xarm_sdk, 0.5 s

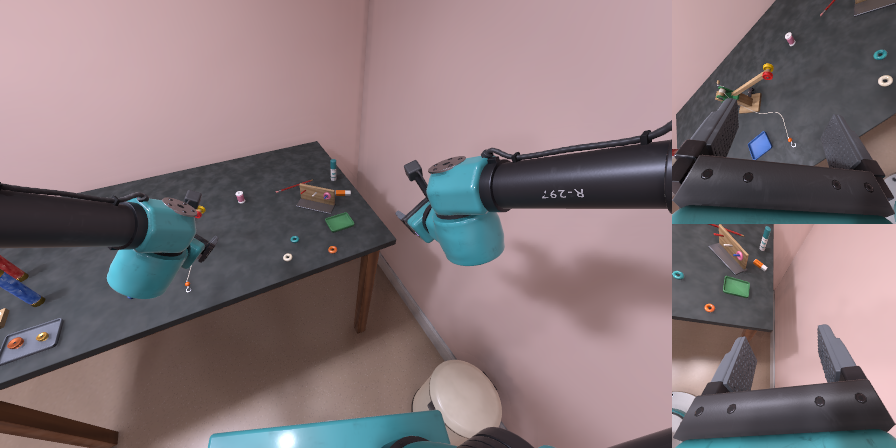R 468 -220 318, 87 3 -49, 34 -75 56, 70. L 486 282 264, 86 9 -50, -27 -75 -61, 94. Camera 51 -7 703, 70 -6 -71, -9 -100 0
right.set_servo_cartesian([468.3, -220.4, 317.8, 131.3, -41.8, 61.8])
right.set_gripper_position(631)
left.set_servo_cartesian([485.8, 281.9, 264.5, -129.6, -38.1, -56.7])
left.set_gripper_position(850)

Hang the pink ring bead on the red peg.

right.set_servo_cartesian([554.2, -175.6, 270.8, 150.5, -46.0, 35.4])
right.set_gripper_position(396)
left.set_servo_cartesian([485.8, 281.9, 264.5, -129.6, -38.2, -56.7])
